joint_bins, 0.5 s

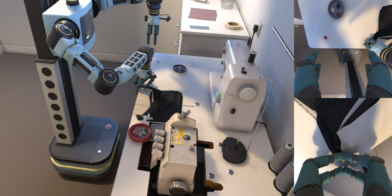R joints 54 23 -73 98 -120 95 20, 417 -40 -4, -4 3 -100, -67 -74 0, 0, tips 19 -5 110, 19 6 110, -19 6 110, -19 -6 110. L joints 93 41 -77 107 -84 103 -24, 441 139 218, 0 0 -100, 0 -100 0, 112, tips 19 66 131, 19 -66 131, -19 -66 131, -19 66 131. Torso joints 622. Camera 571 -1220 839, -9 79 -61, 99 13 3

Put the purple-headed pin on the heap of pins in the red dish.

134 128 133 134 135 137 131 0 128 128 128 128 128 128 128 128 128 128 128 128 128 128 128 128 128 128 128 255 128 128 128 128 128 128 128 128 128 128 128 128 128
